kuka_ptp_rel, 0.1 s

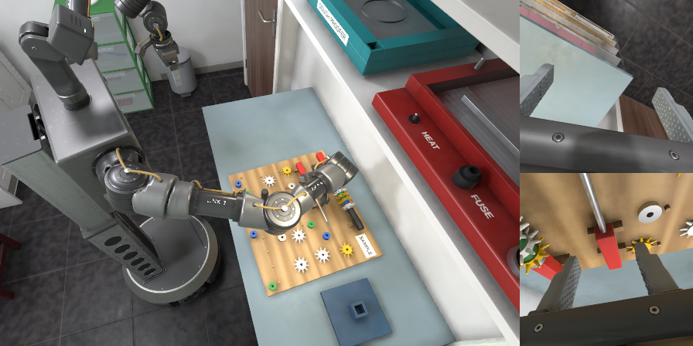R joints 74 42 -70 57 -77 14 28, 638 -335 82, 13 51 -85, -97 24 0, 60. L joints 150 28 -119 137 -53 37 -162, 351 191 333, 0 0 -100, 0 100 0, 110. Torso joints 771. Base. Camera 144 -731 1017, 30 46 -83, 84 -54 1

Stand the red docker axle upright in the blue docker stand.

R: PTP_REL {A1 -0.13, A2 -0.06, A3 0.01, A4 0.01, A5 0.09, A6 -0.10, A7 0.03}
L: PTP_REL {A1 -0.05, A2 0.13, A3 -0.14, A4 -0.07, A5 -0.08, A6 -0.04, A7 -0.26}
